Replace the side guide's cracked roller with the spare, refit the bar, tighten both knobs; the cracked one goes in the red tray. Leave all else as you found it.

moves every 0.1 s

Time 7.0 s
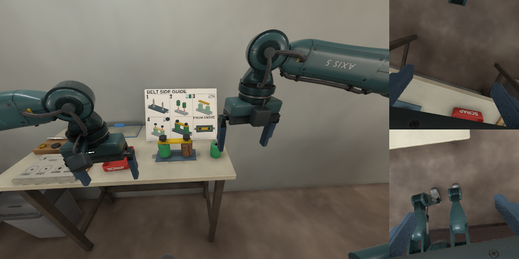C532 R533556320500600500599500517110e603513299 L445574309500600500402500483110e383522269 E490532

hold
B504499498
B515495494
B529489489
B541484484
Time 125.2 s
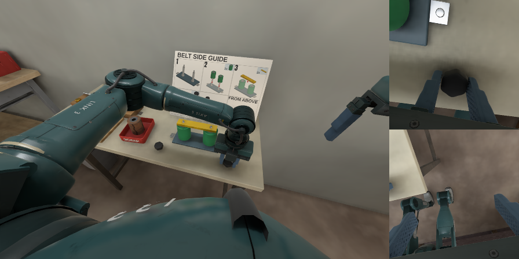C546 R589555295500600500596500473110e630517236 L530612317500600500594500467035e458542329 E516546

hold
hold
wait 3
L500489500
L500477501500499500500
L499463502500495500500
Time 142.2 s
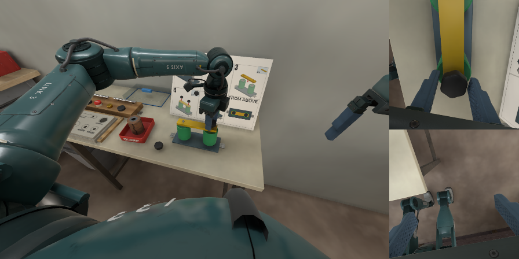C546 R589554295500600500596500473110e630517236 L515586342500600500550500587041e442528329 E516546

L500500500500500500460
hold
hold
hold
L500500500500501500500
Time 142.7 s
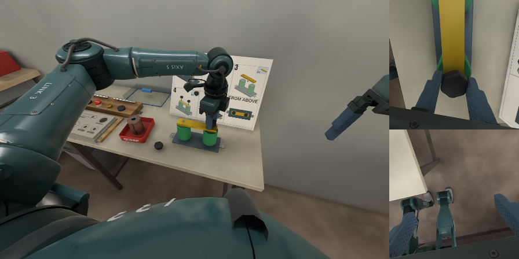C546 R589554295500600500596500473110e630517236 L515586342500600500550500587034e442528329 E516546

L500500500500515500500
L500500500500532500500
L500500500500545500500
L500500500500552500500
L500500500500555500500
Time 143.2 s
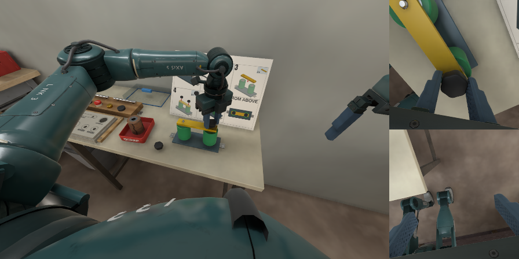C546 R589554295500600500596500473110e630517236 L515586342500600500591500542034e442529329 E516546

L500500500500555500500e500499500
L500500500501555500500
L500500500501555500500
L499500500500556500500
L499500500500556500500
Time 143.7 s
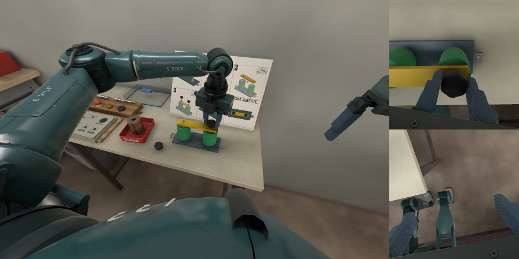C546 R589555295500600500596500473110e630517236 L515586342500600500582500442034e442530330 E516546

L499500500501555500500
L499500500501555500500
L499500500501556500500
L499500500501556500500
L499500500501555500500
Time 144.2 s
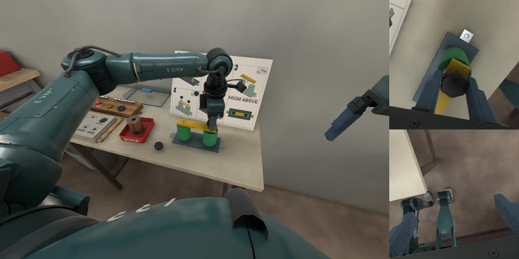C546 R589555295500600500596500473110e630517236 L515587342500600499491499400034e441532330 E516546

L499500500501555500500
L499500500501556500500
L499500500502556500500
L499500501502555500500e500499500
L499500501501555499500
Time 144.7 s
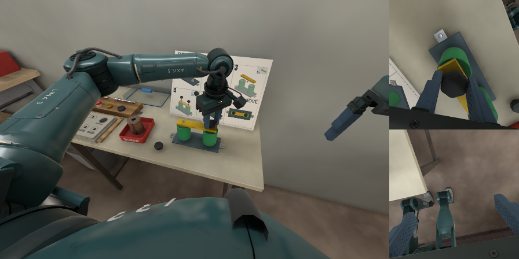C546 R589555295500600500596500473110e630517236 L515587342499600499410499457034e442533330 E516546

L499500501501555499500
L499500501501556499500
L500500501500556499500
L500500501500555499500
L500500501500551499500
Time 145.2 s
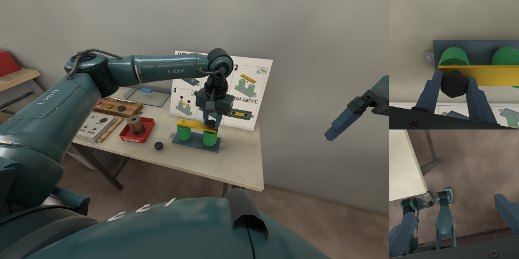C546 R589555295500600500596500473110e630517236 L515587342499600500417500556034e442534330 E516546

L500500501500545499500
L500500501500529499500
L500500500500511499500
hold
L500500500500500500500
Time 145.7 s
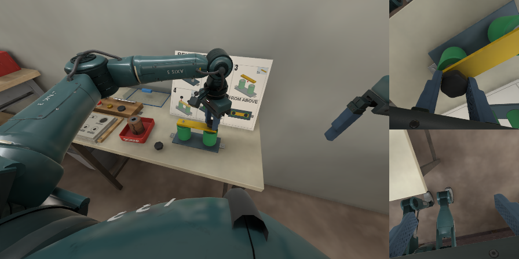C546 R589555295500600500596500473110e630517236 L515587342500600500450500586034e442534330 E516546

L500500500500500500510
L500500500500500500508
hold
hold
L500500500500499500500
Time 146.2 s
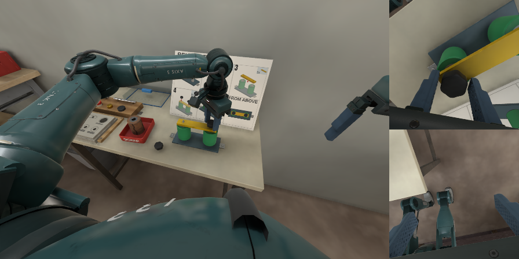C546 R589555295500600500596500473110e630517236 L515587342500600500450500586042e442534330 E516546

L500500500500486500500e501497500
L500500500500468500500
L500500500499455500500
L500500500499448500500
L500500500500445500500
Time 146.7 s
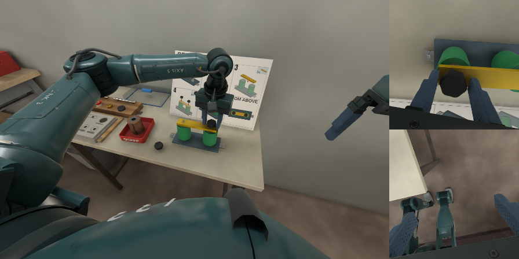C546 R589555295500600500596500473110e630517236 L515586342500600500405500531042e442533330 E516546

L500500500500445500500
L500500500500445499500e500497500
L500500500500445499500
L500500500500444500500
L500500500499444500500
